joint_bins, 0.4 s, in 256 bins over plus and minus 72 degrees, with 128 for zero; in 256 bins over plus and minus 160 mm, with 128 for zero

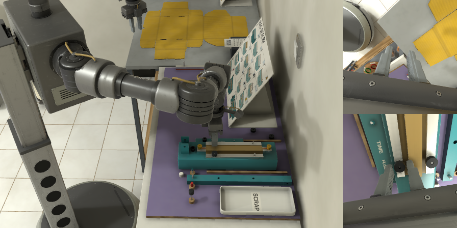R joints 91 58 -108 108 -74 -5 166, 457 -413 898, 0 0 -100, -46 -89 0, 26. L joints -60 143 40 107 -54 14 70, 510 340 985, 0 0 -100, 99 11 0, 28. Torso joints 771. Base. Camera -154 -1331 1973, 33 68 -65, 88 -48 -6

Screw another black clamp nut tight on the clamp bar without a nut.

131 127 123 128 131 129 83 61 128 128 128 128 128 128 128 66 127 128 128 128
